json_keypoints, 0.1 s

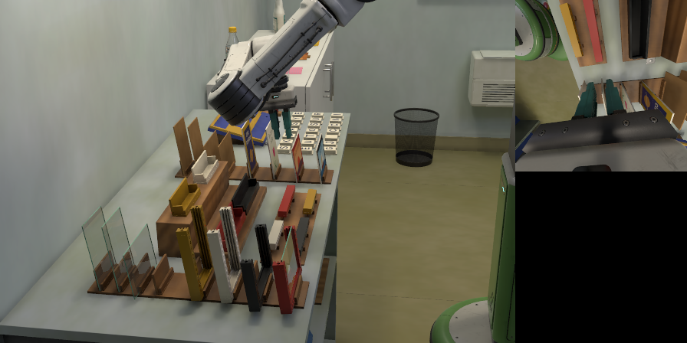R 537 -197 172, -14 0 -99, 99 5 -14, 20. Base. Camera 187 1586 778, 21 -91 -37, -98 -22 -3
{"arm": {"points": [554.2, -196.6, 291.3, 517.4, -197.9, 175.3, 557.4, -195.9, 169.6]}, "base": [0.0, 0.0, 0.000]}

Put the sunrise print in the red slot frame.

{"arm": {"points": [553.0, -251.0, 287.0, 516.0, -252.9, 171.1, 556.0, -251.3, 165.3]}, "base": [0.1, 0.1, 0.000]}
